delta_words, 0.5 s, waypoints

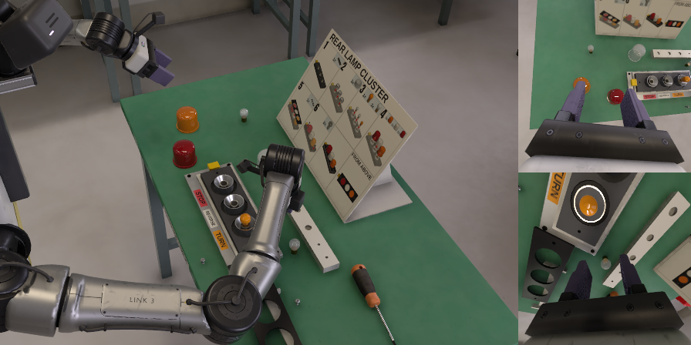R 57 1049 931, -2 100 9, 44 -7 90, 46. L -221 917 1284, 71 69 14, 20 0 -98, 58. Base. Camera 1979, 1 70 71, 100 -1 0

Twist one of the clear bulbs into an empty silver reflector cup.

R right 25 down 5 near 10 tipnear 3 ccw 37 tipright 2 open 3 L near 1 tipaway 0 B500501500
